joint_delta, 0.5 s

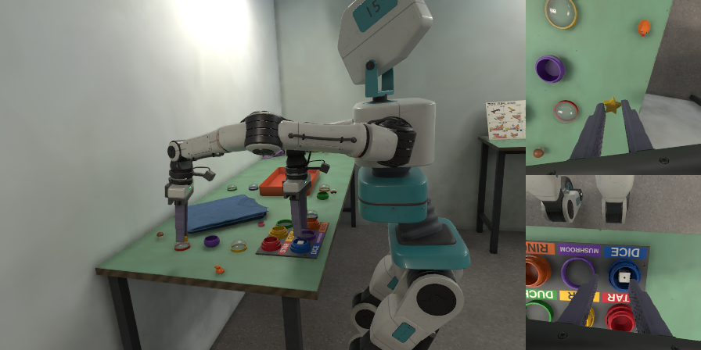R joints 85 -10 -89 92 -95 92 -71, 310 130 65, 0 0 -100, 12 99 0, 50. L joints 103 26 -118 55 -73 73 -138, 644 273 91, 14 4 -99, -30 95 0, 27. Torso joints 316. Base. Camera 104 1090 485, 30 -92 -24, -95 -29 -9

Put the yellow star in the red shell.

R505715497712509499369524 L588594478868431471758495 B500500500
